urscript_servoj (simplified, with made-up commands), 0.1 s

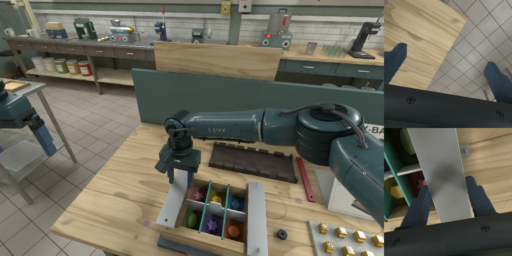R joints 87 2 -106 66 -82 75 -102, 491 35 117, -6 2 -100, 27 96 0, 49. L joints 133 68 -125 104 -74 92 -149, 422 371 316, 1 0 -100, 0 100 0, 110. Torso joints 510. Base. Head 0 36. Camera 117 0 594, 81 0 -59, 0 -100 0
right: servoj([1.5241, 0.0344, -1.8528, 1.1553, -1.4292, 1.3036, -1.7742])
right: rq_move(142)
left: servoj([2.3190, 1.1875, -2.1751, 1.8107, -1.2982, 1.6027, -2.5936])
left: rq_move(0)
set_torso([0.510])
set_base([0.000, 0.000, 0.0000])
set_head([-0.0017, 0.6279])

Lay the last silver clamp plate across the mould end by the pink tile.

right: servoj([1.5108, 0.0299, -1.8579, 1.1440, -1.4351, 1.2951, -1.7787])
right: rq_move(165)
left: servoj([2.3194, 1.1881, -2.1750, 1.8116, -1.2984, 1.6029, -2.5930])
